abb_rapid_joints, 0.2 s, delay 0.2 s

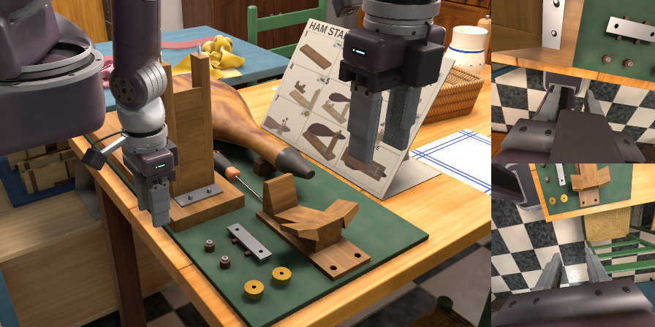R joints 33 14 33 100 -1 33 57, 353 -385 1070, -1 0 -100, 100 -1 -1, 44. L joints -58 51 36 100 0 -6 57, 215 -57 846, 0 0 -100, -1 -100 0, 46. Torso joints 843. Base. Camera -29 -690 1310, 49 72 -50, 82 -57 -1
T_ROB_R: MoveAbsJ [33.5,13.9,33.3,100.2,-0.7,33.1,57.5], vmax, fine, tool0;
T_ROB_R: g_MoveTo 44.4;
T_ROB_L: MoveAbsJ [-57.7,50.7,35.8,99.5,0.5,-5.8,56.9], vmax, fine, tool0;
T_ROB_L: g_MoveTo 46.1;
Set_torso [843.4];
Set_base [0.0,0.0,0.0];

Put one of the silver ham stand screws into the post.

T_ROB_R: MoveAbsJ [33.4,13.8,33.3,100.3,-0.8,33.1,57.6], vmax, fine, tool0;
T_ROB_L: MoveAbsJ [-55.4,60.7,25.8,85.7,1.7,7.6,53.3], vmax, fine, tool0;
